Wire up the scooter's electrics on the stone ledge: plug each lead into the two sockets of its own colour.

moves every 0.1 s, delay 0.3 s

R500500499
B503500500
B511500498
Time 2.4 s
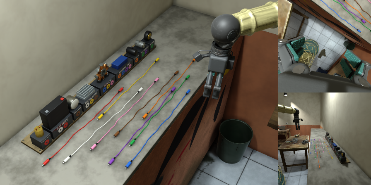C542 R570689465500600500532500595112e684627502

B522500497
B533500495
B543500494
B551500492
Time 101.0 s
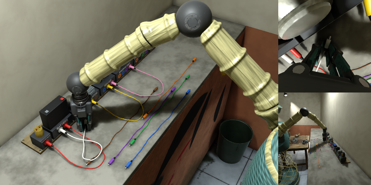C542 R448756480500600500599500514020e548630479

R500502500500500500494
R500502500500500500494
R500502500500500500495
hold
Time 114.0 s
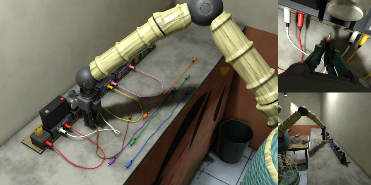C542 R454750482496600503555500584009e559629493

hold
hold
hold
hold
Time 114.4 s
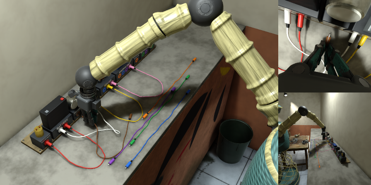C542 R454750482496600503555500584009e559629493

hold
R496500502
R492500505
R490501506
R491500505
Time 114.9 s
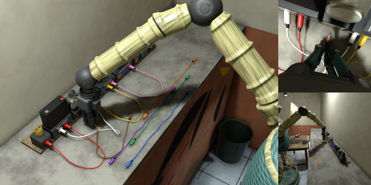C542 R454750483496600503555500584009e559629493

R492499504
R493499504
R494500503
hold
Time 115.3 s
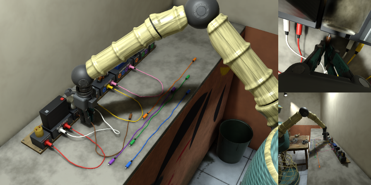C542 R450750485496600502555500584009e556631493

R496500502501500501500
hold
hold
R493500504
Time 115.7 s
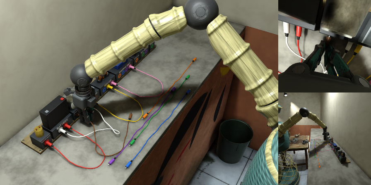C542 R450750486497600502555500583009e555632493

R490500505
R488500507
R488500507e498506504
R489500506e499504504
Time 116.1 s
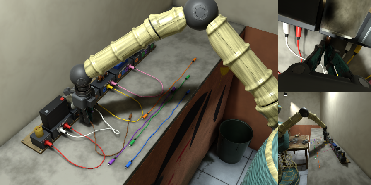C542 R449750486497600502555500583009e554633493

Re499501501
hold
hold
R495500503
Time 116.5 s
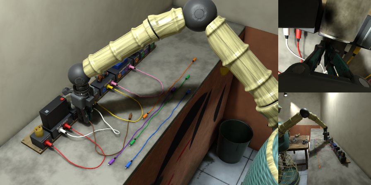C542 R449750486498600502555499583009e554634494

R499500500501499503511
R500499499
R501499498501500502500
hold
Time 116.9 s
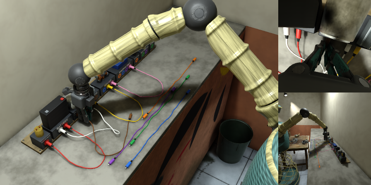C542 R449750486498600502555500583010e554634494

R502498499
R504490498
R509480496500502500512
R525479495500512500500
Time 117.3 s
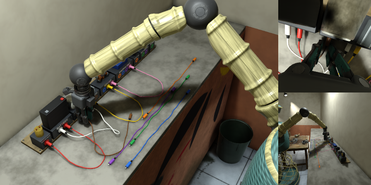C542 R449749486495600503555500584021e555632493

R540486497499523499500e527470492
R546494503499532499500e527471490
R546500509499537498500e525473487
R546503510498539498500
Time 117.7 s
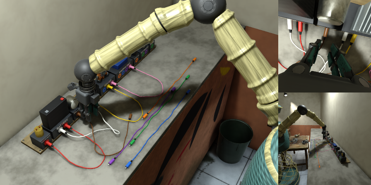C542 R456743484496600503565500576033e561626492

R546503510498540499500
R545503510498539499500
R543504510498536499500e519481486
R535508508499526499500e514488492
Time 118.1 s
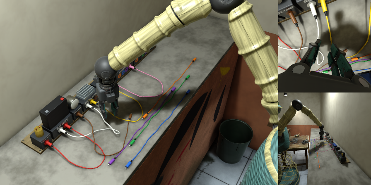C542 R476743488499600502595501531032e572613486

R526511506499516499500e508494495
R515509503e503498498
R508506501500502499500e500499500
R503503501e499500500
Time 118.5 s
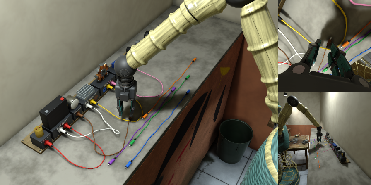C542 R493745491499600500599501485033e580605480

Re499500500
hold
hold
hold
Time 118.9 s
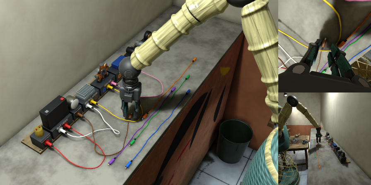C542 R497748492500600500598500480032e581605480

R500500499500500500488
hold
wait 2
R499500503500502500500
R499502510500506500500
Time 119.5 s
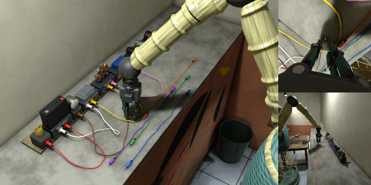C542 R497748492500600500598500480019e581605480

R499508513500508500500
R499516510500507500500
R499518506
R499513502501501501500
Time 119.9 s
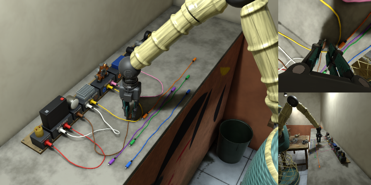C542 R496748494500600500597500477020e580605480

R500507500
R501502499
R500500499500500500500
hold
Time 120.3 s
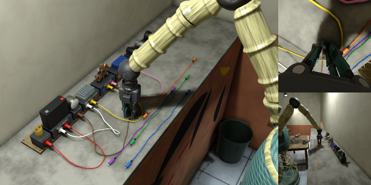C542 R496755497500600500596500470020e576608481

hold
R500499499
R499500497
R498500495e500501500
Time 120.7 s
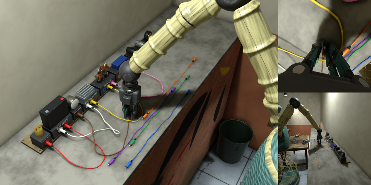C542 R496755497500600500595500470020e575608480

R498500494e500501500
R499499494
R499499493
R498500493
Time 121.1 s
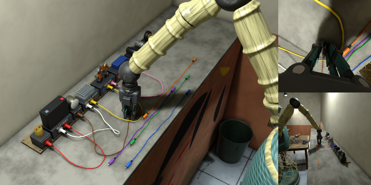C542 R496755496500600500595500470021e575608480

R498500494
R498500495
R499500495
R499500494
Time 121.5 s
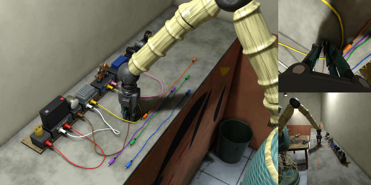C542 R495755493500600500595500470021e574608478

R498499494
R498499494
R499500494
R499500495
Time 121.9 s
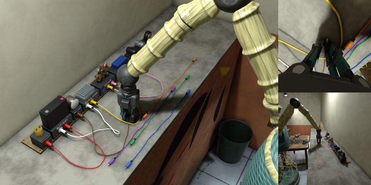C542 R494755491500600500595500470020e574608477

hold
hold
hold
R500502500
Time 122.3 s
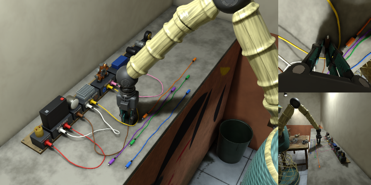C542 R493755489500600500595500470020e573608476

R500504499500500500490
R500504499500500500490
R500503500500500500492
R499503500500500500494
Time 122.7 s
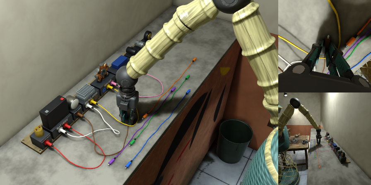C542 R493756489500600500595500470020e573608476

R499503500500500500495
R499503500500500500495
hold
hold
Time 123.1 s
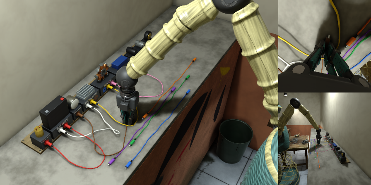C542 R494756489500600500595500470010e573608476

hold
hold
R500491500
R498480501500498500500
R493471505500487500500e518494512
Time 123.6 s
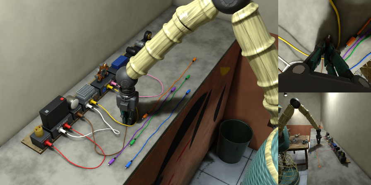C542 R494756489500600500595500470010e572608476

R488469510500476500500e518500525
R483477516500468500500e514507533
R480486518501463500500e507515536
R480493517501462500500
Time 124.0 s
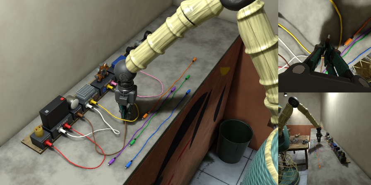C542 R492747490500600500599500483010e577606477

R480496516500462500500
R480499516500462500500
R480503517501463501500e496526532
R481509517501467501500
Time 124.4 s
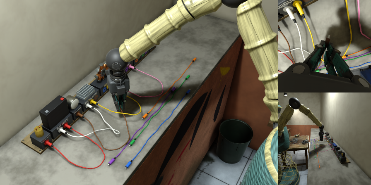C542 R483741498500600501593500537010e581611492

R482513514500474501500
R486515510500485500500
R489515506
R492510504
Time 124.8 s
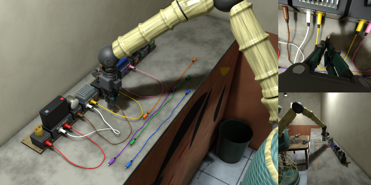C542 R474744506499600500559500581010e578625508

R495504502
R497500501
hold
R500500500
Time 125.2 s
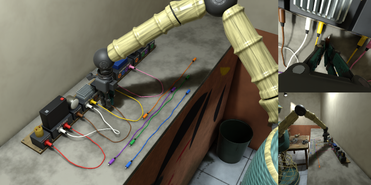C542 R470749508500600501555500583010e574629509

hold
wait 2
R496500502
R493500505
R491500506
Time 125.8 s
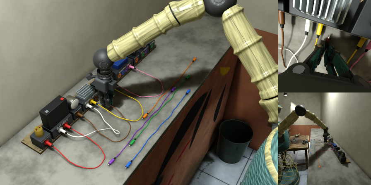C542 R470749508499600501555500583010e574629509

R492500505
R493500504e497507504
R493500504e497507504
R491499505500499501500e496505502
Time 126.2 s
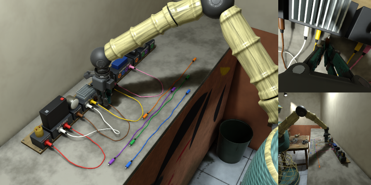C542 R467749511500600501555500583010e572631509

R490499505
R490499505
R489500506
R489500506
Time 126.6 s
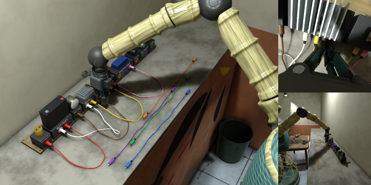C542 R465749512500600500555500584010e570633510

hold
hold
R495499503
R500499500501500503511
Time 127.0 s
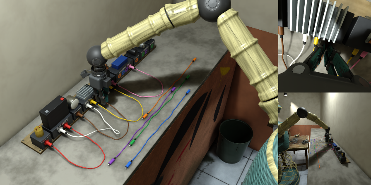C542 R464749513501600499555500584010e569635510

R501499499
hold
R501499498501500501500
R501498498
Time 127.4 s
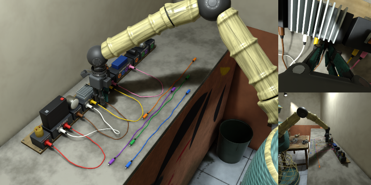C542 R464749513500600500555500584021e570634510

R502490498
R507482496500498500512
R520480491500491500500e522487505
R532484487500482500500e531488512
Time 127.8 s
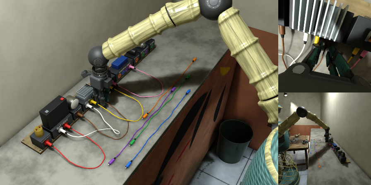C542 R465748512499600501555500584021e571633510

R536491490500473500500e534494518
R535499494500466499500e533501522
R534503495500463499500e531506524
R533503494500463499500e531508524
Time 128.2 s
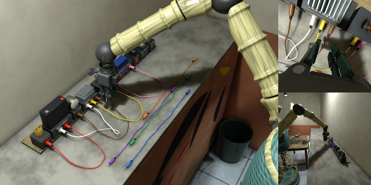C542 R474741508498600500538500593033e580627512

R534503494500463499500e531510524
R534502494500464499500e531511523
R534502495501464499500e531511521
R534503495501464499500e530512520
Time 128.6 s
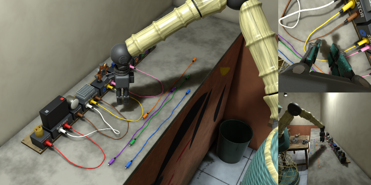C542 R489742506499600500484500599033e594629521

R533503494500466499500e529513519
R531504495500470499500e527513517
R525508496500478499500
R518510496500488499500
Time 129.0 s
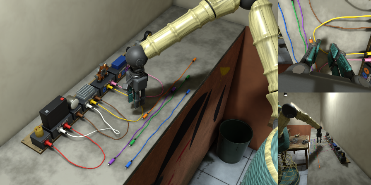C542 R506743503499600500431499572033e611635533

R511508497500495500500
R506505498
R503502499
hold
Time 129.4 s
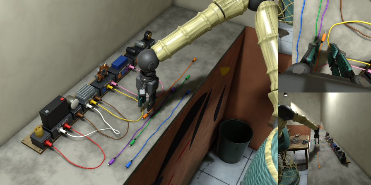C542 R514747502500600500416499555033e617638536

hold
hold
hold
hold
hold
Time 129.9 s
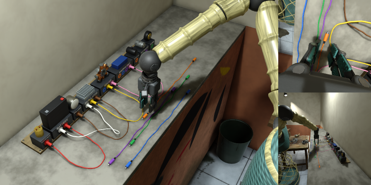C542 R515748501499600500416499555033e618638537

hold
R500499499500500499488
hold
R499500499500500500500
hold
R500504497500501500500
R501513493500503500500
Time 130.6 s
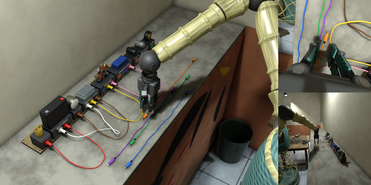C542 R515747501500600500416500555021e618638537

R501518492500504500500
R500517495
R500511498e494505502
R500505499
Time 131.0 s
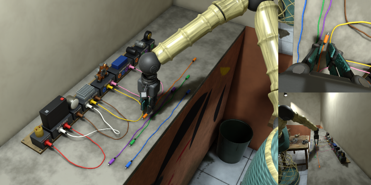C542 R515750500500600500417500556021e616638536

hold
R500501500500500500479
hold
hold
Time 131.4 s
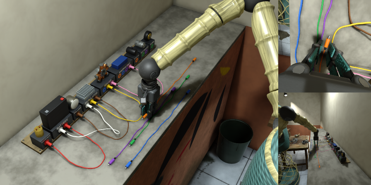C542 R515755499500600500419500558021e614639537

hold
hold
hold
hold
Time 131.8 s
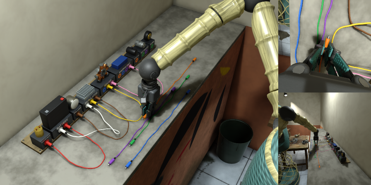C542 R515755499500600500419500558010e614640537

hold
R499490500
R498479502500502500500
R495472513500513500500e511491496
R491473525500525500500e509492496
R488480533500533500500e504491494
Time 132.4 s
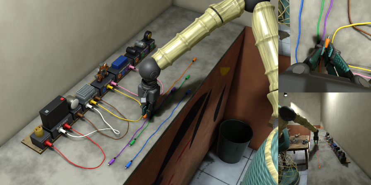C542 R515754499500600500419500558010e614639536

R486488537500536500500e499491493
R485491537500537500500e495492493
R486493537501537500500e493492493
R486496537501537500500e490493493
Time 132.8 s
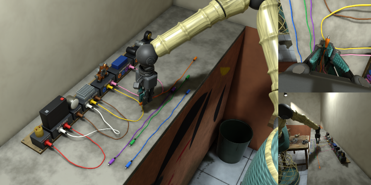C542 R512743509500600499442500581010e618635535

R486499537501537501500e487494492
R486501537501537501500e486495493
R486502536501536500500e483497493
R486507532500531500500
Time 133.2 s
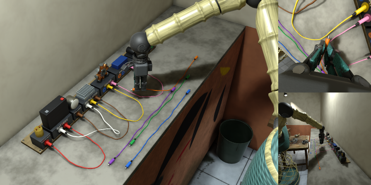C542 R505740527500600499501501600010e614632531

R487512526500523500500
R489514517501512501500
R491515508501504501500
R493509503
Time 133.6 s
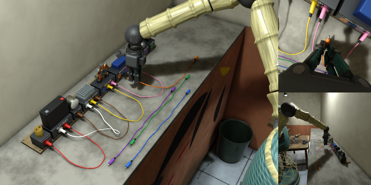C542 R500742541500600500545500589010e608632529

R494504502
hold
R499500500
hold
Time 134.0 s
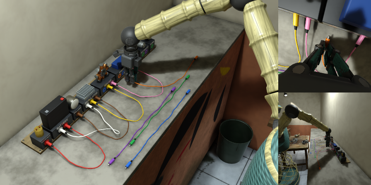C542 R496748546499600500555500583010e602634529

hold
hold
R496499502
R493499505
R491500505
